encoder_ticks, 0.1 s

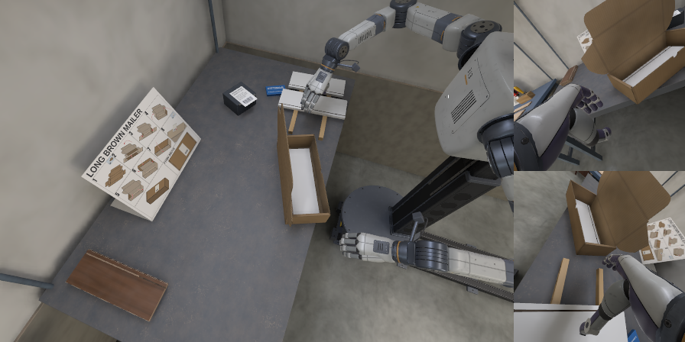R joints 67 58 -82 103 90 -47 -27, 524 -195 126, 1 -2 -100, 43 90 -1, 96, tips 15 -22 118, 21 116 118, 4 117 119, -13 118 115, -26 108 100. L joints -47 35 38 131 62 -45 -2, 353 399 121, 26 -18 -95, -97 -1 -26, 45, tips 15 -17 124, 21 -77 125, 4 -77 125, -13 -78 122, -27 -80 109. Torso joints 748. Base. Camera 610 689 982, 10 -49 -86, -98 -20 0
2815,2707,1111,3216,3076,1512,1745,96,15,-22,118,21,116,118,4,117,119,-13,118,115,-26,108,100,1517,2448,2481,3536,2750,1537,2025,45,15,-17,124,21,-77,125,4,-77,125,-13,-78,122,-27,-80,109,748,0,0,2048

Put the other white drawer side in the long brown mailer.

2795,2730,1149,3135,3237,1432,1475,96,15,-22,118,21,116,118,4,117,119,-13,118,115,-27,111,97,1518,2449,2481,3536,2748,1536,2026,45,15,-17,124,21,-77,125,4,-76,125,-13,-78,122,-27,-80,109,748,0,0,2048
